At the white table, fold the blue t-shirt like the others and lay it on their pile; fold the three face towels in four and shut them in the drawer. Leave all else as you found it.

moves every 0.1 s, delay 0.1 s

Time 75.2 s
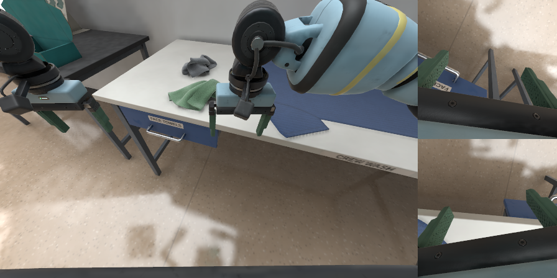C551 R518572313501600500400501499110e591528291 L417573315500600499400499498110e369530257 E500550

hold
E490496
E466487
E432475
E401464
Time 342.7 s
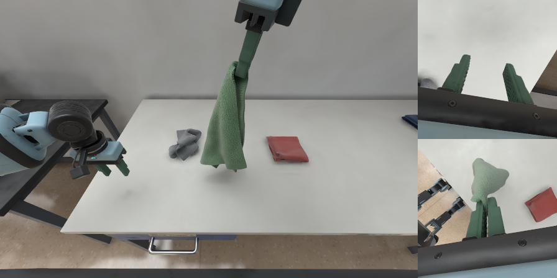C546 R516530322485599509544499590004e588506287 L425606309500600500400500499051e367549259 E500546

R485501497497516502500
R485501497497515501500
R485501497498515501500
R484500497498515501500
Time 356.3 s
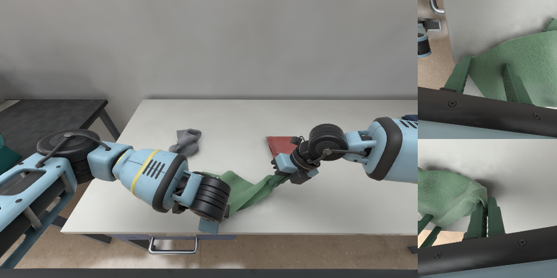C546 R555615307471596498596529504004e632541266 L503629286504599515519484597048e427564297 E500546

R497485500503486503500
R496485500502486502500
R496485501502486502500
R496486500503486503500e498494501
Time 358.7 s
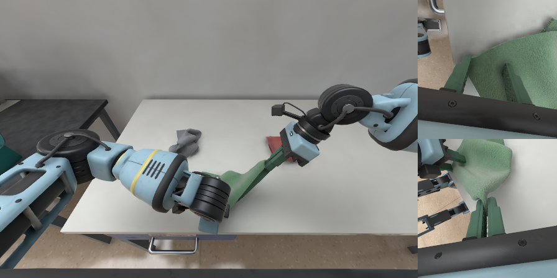C546 R543590307458591493529521593004e629536268 L503629286504599515519485597048e427564297 E500546

L499506500489501503500
L499506500490500503500
L499505500494500502500
L499506499497500501500
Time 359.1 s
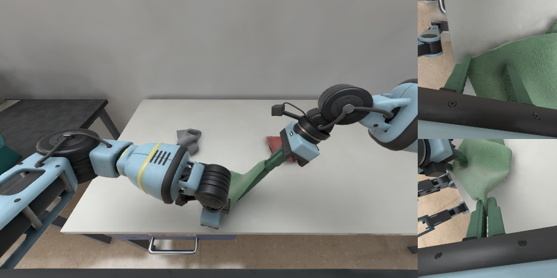C546 R543590307458591493529521593004e629536268 L503630286501600502520498598048e427564297 E500546

hold
hold
R501499501 L499504499504500500500
L499502499509500499500
L499501499506500499500
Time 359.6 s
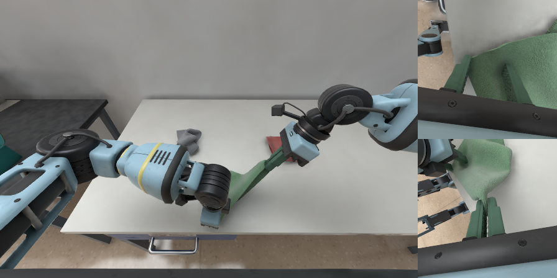C546 R543590307458591493529521593004e629536268 L503630286502600505520495598048e427564297 E500546

hold
hold
hold
L499502501500500501494
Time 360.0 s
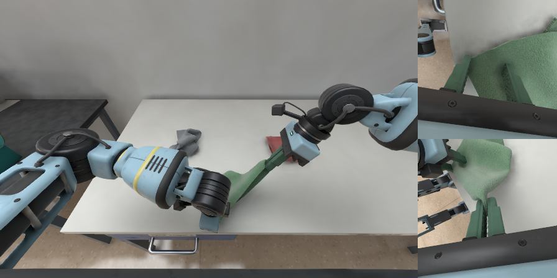C546 R543590307458591493529521593004e629536268 L503630286503599510520489597048e427564297 E500546

L499503502500500501490
L499503503
L499502502500500501492
L500502503
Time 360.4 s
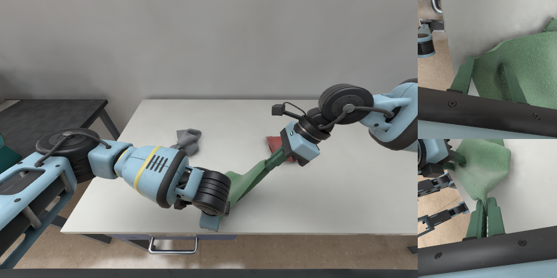C546 R543590307458591493529521593004e629536268 L503630287503599511520489597030e427564297 E500546

L500503503499500501494
L500502503499500500500
L499502502499500500494
L499503503
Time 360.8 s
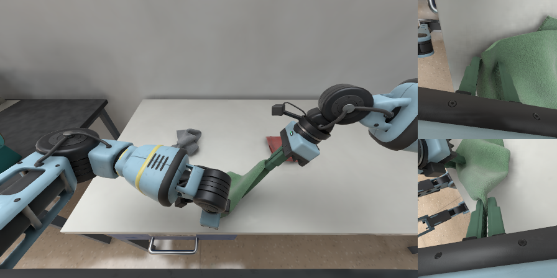C546 R543590307458591493529521593004e629536268 L504630288503599511520489597019e427564297 E500546

L500503503500500501491
L500502504500500501491
L500503504499500501495
L500503503499500501495
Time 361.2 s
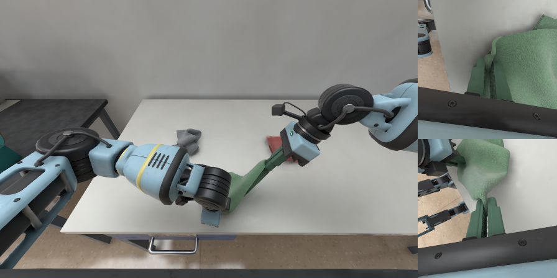C546 R543590307458591493529521593004e629536268 L504630289503599511520489597008e428563297 E500546

hold
hold
L498496503500502499500
L496488505501504498500
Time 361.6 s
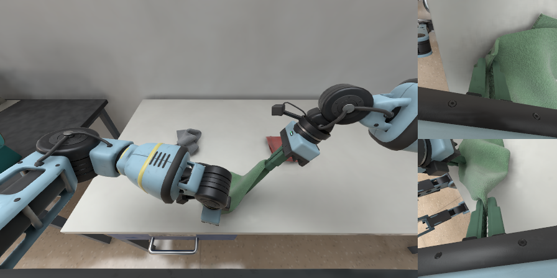C546 R543590307458591493529521593004e629536268 L504630290502599511520489597008e428563297 E500546

L495484507501504498500
L497482506501505498500
R500500500500499500500 L497482506501505498500
L497482505501505497500e489486500
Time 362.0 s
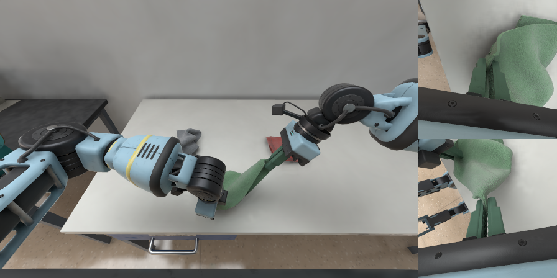C546 R543589307458591493529521593004e629536268 L502623293506599512526487596008e424560297 E500546

L496482506502505497500
L496484506502505498500
L498490503
hold
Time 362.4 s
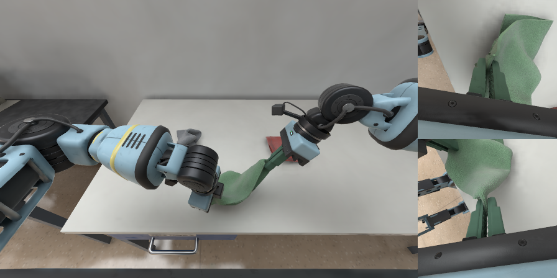C546 R543590307458591493529521593004e629536268 L501616295511598514532483593007e419555297 E500546

hold
hold
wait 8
R502495502501497499500 L498489506499499498500
R505490505503495499500 L497478512499498497500
